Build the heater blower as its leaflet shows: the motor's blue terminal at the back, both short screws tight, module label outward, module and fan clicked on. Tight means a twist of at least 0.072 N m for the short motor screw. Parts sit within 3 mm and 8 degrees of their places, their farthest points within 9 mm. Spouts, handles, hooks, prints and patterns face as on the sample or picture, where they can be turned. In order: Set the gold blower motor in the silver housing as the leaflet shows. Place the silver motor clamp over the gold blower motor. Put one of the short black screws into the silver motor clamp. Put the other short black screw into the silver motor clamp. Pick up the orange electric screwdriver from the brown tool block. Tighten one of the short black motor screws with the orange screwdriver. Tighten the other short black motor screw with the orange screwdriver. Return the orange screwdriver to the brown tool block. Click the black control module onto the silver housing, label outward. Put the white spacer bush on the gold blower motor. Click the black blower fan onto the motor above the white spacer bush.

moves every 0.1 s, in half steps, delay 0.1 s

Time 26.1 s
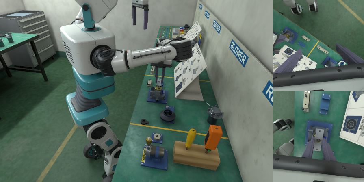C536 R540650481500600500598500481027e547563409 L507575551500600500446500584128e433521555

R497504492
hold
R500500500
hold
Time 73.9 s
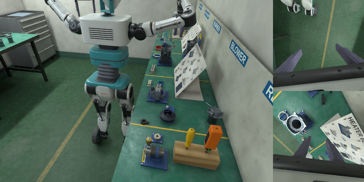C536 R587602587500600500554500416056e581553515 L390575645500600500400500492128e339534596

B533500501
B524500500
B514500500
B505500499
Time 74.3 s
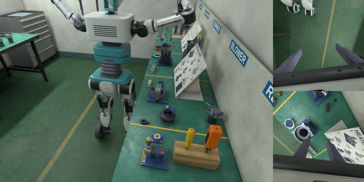C536 R591602602500600500554500416056e585553530 L393575659500600500400500491128e343534611

B500500496
B499500491
B500500485
B500500479
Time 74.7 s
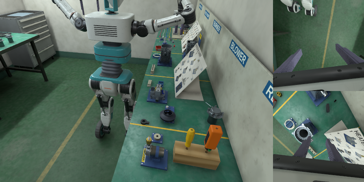C536 R592601601500600500553500415056e585553529 L395575661500600500400500493128e344534613

R501500499 L501500501 B500500473
B500500468
B501501462
B501501457
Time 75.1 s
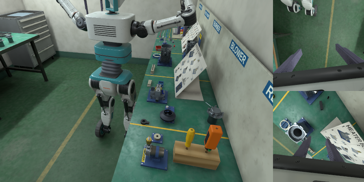C536 R595601590500600500546500411056e583553518 L404575665500600500400500500128e349534621

R500500500 B500500452
B500499448
B500500443
L502500501 B500500439
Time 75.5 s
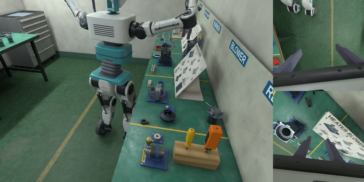C536 R600601569500600500533500406056e577553500 L421575671500600500401500515128e360534635

R498500499 B500500435
B500500431
B500500427
L501500498 B500500424
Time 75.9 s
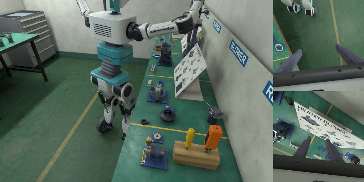C536 R601601539500600500514500401056e565554476 L446575675500600500406500534128e379534652

B500500422
B500500420
B500500418
B500500417
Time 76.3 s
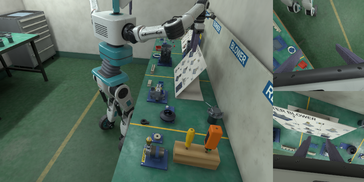C536 R595601505500600500490500400056e545554451 L475575672500600500416500555128e406534666

B500500416
B500500415
R500500498 B500500414
B500500415
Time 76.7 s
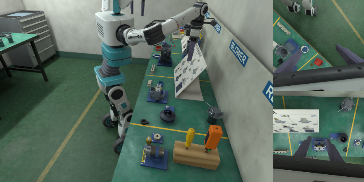C536 R579601470500600500465500406056e517554431 L506575662500600500433500574128e437534674

B500500415
B500500416
B500500417
B500500419
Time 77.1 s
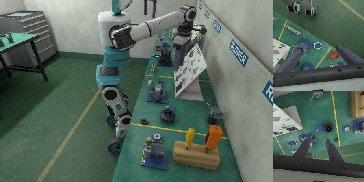C536 R554601439500600500442500418056e485554418 L533575644500600500455500589128e470534673

B500500422
B500500424
B500500427
B500500430
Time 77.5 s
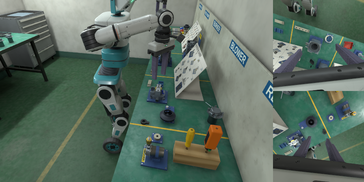C536 R525601418500600500425500434056e452554414 L554575622500600500477500597128e499534665

B500500433
R501500502 B500500437
B500500441
B500500446
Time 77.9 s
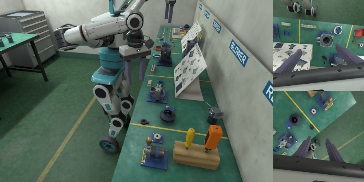C536 R497602406500600500413500451056e425554416 L567575599500600500498500600128e522534653

B500500450
B500500455
B500500460
L500500503 B500500466
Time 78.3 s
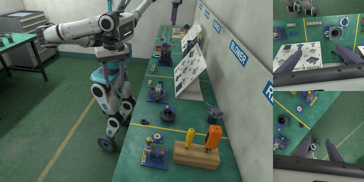C536 R474602401500600500406500465056e405554422 L573575581500600500513500599128e537534641

B500500472
R502500501 B500500477
B500500482
R503500499 B500500488
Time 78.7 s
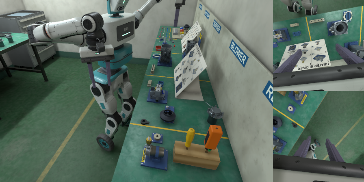C536 R461602399500600500403500474056e394554427 L576575570500600500522500598128e545534633

L499500502 B500500494
hold
hold
hold
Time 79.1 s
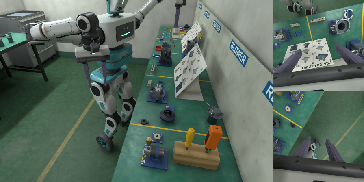C536 R458602399500600500403500476056e391553428 L576575568500600500524500597128e547534631

R500500500
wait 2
E503500
E521498
E551494
E584490
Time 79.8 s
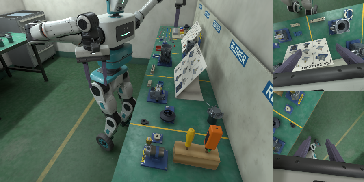C536 R458601399500600500403500476056e391553428 L576575568500600500524500597128e547534631

E606487
E611486
E596488
E564492
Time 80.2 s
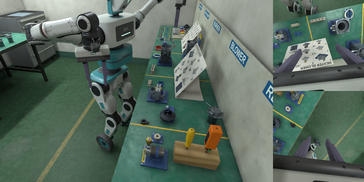C536 R458601399500600500403500476056e391553428 L576575568500600500524500597128e547534631

hold
hold
hold
hold
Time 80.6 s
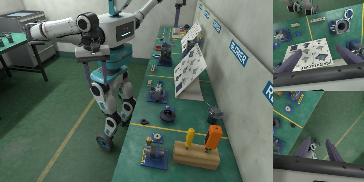C536 R458601399500600500403500476056e391553428 L576575568500600500524500597128e547534631

hold
hold
R500512500500500500480 L508506508500496500460
R500524500e496502502 L520514515500490500460
R500532500e493498505 L537526530500478500460
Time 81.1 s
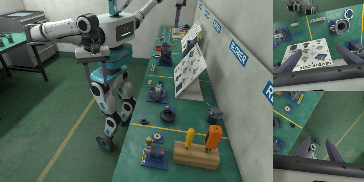C536 R458603399500600500403500476056e391554428 L577576569500600500522500597128e547535632

R501538502e494508501 L554536544500468500500e513538520
R501542502 L569546557500462500460
R502542499 L578554564500456500460
R500542500 L582556567500454500460
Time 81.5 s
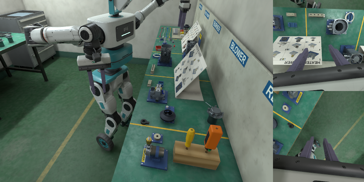C536 R458612399500600500403500476036e390556428 L590585579499600500497500600067e549542636

R500542500 L584558566501454497500
R500542500 L584560566501454497500
R499542498 L580564563502454499500
R500544500 L571576558502458499500
